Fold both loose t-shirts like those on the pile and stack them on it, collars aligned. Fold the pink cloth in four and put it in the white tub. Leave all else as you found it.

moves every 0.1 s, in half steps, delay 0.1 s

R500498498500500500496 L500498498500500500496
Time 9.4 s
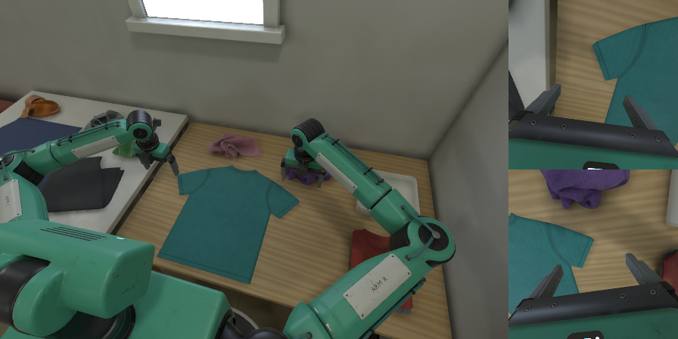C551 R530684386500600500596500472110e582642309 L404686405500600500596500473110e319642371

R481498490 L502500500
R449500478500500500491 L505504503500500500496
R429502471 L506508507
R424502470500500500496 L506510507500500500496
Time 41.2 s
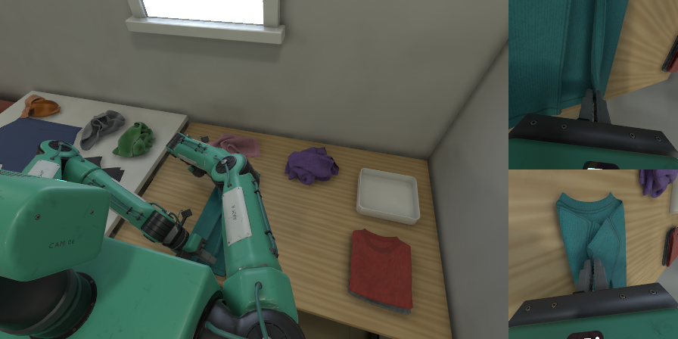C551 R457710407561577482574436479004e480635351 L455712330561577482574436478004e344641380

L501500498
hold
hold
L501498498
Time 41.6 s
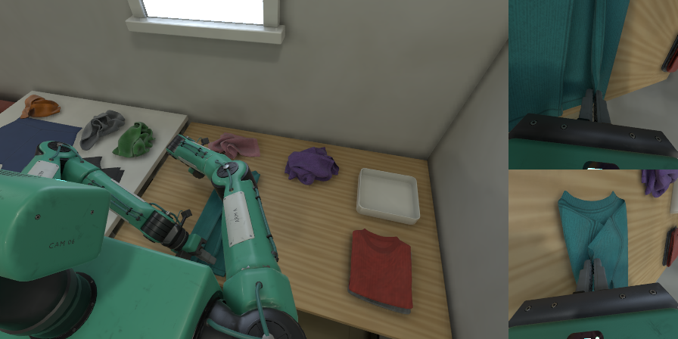C551 R457711407562576482573436479004e480637350 L455713330562577482574436479004e344641379

R501498496 L505498497
R503498495
hold
hold
L501498498
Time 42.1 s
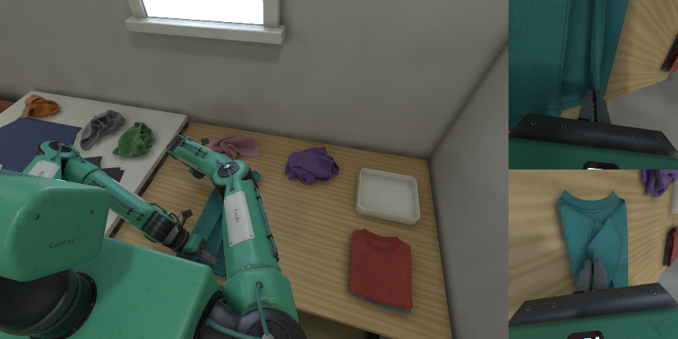C551 R458711407562576482573436479004e480637350 L456713330562577482574436478004e344641380

R501498496500500500505 L501498498500500500510
R503496495 L501498498500500500506
R505496497500500500510 L501496498500500500508
L501494498
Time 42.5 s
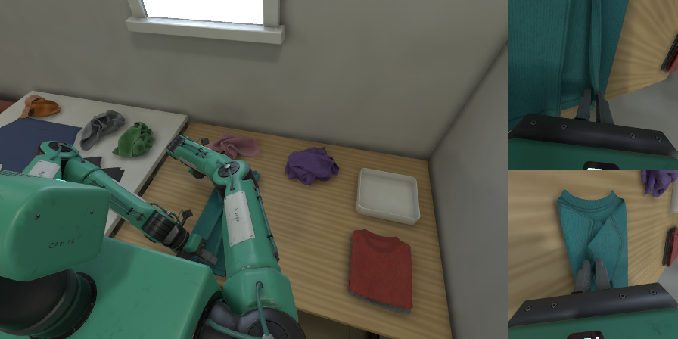C551 R458711407562576481573435479018e481637350 L456712330562577482574436479010e344641380

R503494497500500500509 L500494498500500500513
R503492497
R503492497 L500496498
R501490498501500504500 L498494499
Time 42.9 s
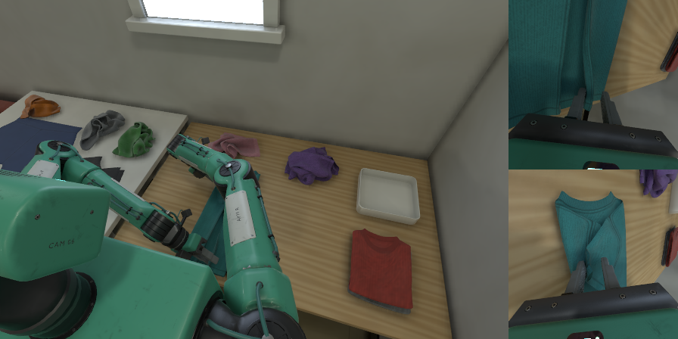C551 R458710407562576481573435479028e481637351 L456712330562577481573436479028e344641380

R498488499502500508500 L494494500
R493486498504500509500 L488496501
R491484498505500511500 L483498504
R494482500503500512500 L477498506
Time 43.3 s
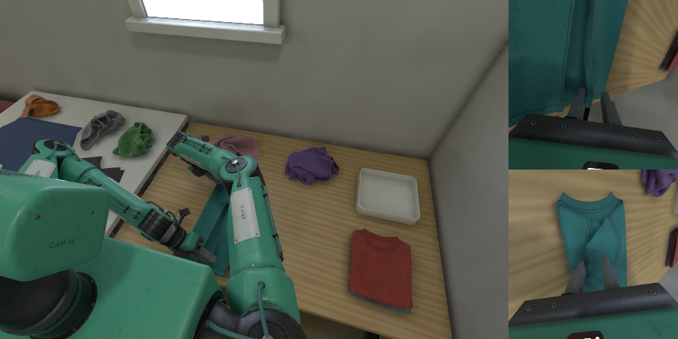C551 R457708407558580483577440478028e485635352 L454711330562576481573436479028e342639379

R494482500503500512503 L474496504
R497482497501496514500 L474496504
R502480493501488518500 L474496504500500500503
R508478492499484521500 L475494506505504505500e488466503
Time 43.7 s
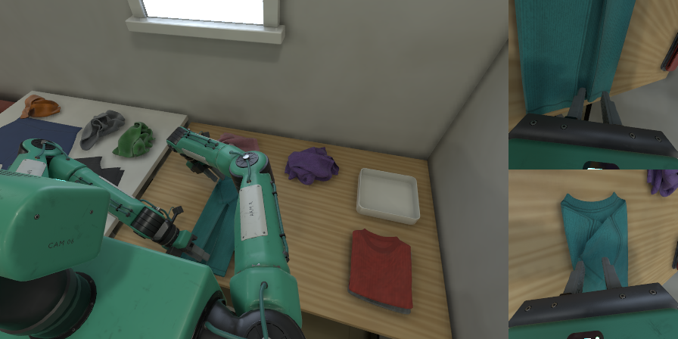C551 R456704407550586486583448479031e491632353 L448710332562576481573435479028e336636378

R509478487500484523503 L475488506513512509500e506448515
R512478483500484523500 L473484509516518513500e514434521
R515476480498482523500 L474478511516520515505e515434519
R517476477497482521500 L474472511518520514500e518432516
